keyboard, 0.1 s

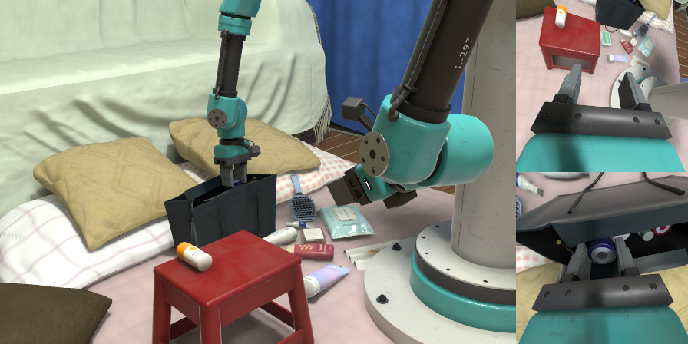R -89 541 1419, 1 99 -12, -65 -8 -75, 41. L 133 303 761, -44 50 75, 79 -17 58, 60. Camera 726, -1 34 94, 100 4 0

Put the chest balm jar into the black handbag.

R> f9 s1 i1 x9
